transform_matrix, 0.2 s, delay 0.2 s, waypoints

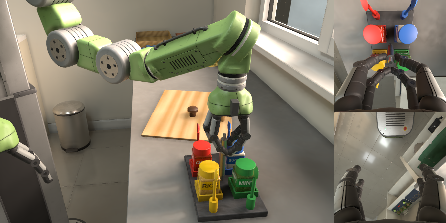R 383 -68 138, 0 0 -100, 0 100 0, 126, tips 18 -74 147, 18 74 147, -18 74 147, -18 -74 147. L 568 360 135, 0 0 -100, 62 79 0, 12, tips 18 14 146, 18 -14 146, -18 -3 146, -18 7 146. Base. Camera 900 -95 508, -68 57 -46, 65 76 -2
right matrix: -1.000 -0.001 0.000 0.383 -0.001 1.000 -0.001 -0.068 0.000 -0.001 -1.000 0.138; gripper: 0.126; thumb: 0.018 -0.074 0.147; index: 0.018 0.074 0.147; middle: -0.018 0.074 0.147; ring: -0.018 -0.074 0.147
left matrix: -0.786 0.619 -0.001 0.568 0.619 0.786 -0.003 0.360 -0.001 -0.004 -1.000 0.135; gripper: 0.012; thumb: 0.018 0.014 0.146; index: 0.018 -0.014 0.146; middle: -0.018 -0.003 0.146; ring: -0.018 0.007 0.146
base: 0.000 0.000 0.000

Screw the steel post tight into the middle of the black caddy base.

right matrix: -1.000 -0.001 0.001 0.383 -0.001 1.000 -0.001 -0.068 -0.001 -0.001 -1.000 0.137
left matrix: -0.068 0.998 -0.005 0.555 0.998 0.068 -0.001 0.354 0.000 -0.005 -1.000 0.134; gripper: 0.000; thumb: 0.018 0.001 0.141; index: 0.017 0.007 0.137; middle: -0.018 0.019 0.134; ring: -0.018 -0.014 0.135
